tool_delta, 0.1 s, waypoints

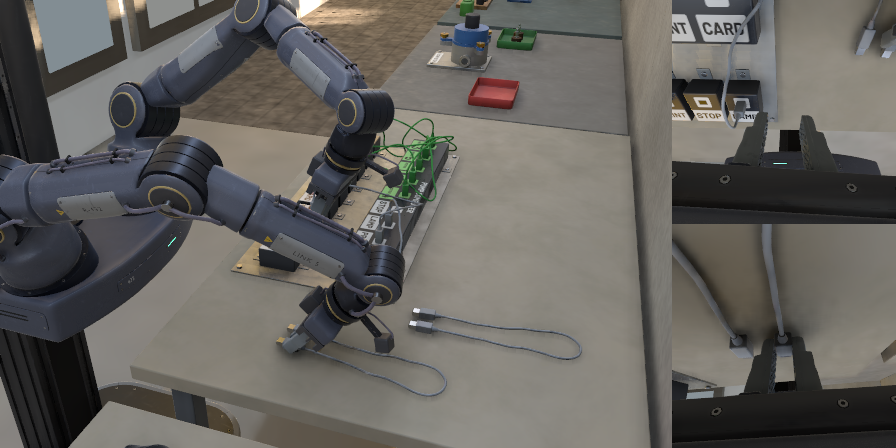R -70 734 876, -59 76 26, -40 0 -92, 15. L -35 587 1028, -35 92 15, -40 -1 -92, 30. Base. Camera 754, 0 50 86, 100 0 0

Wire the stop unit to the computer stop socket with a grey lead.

R485518434500522500485 L507510508500500500500 B500500500
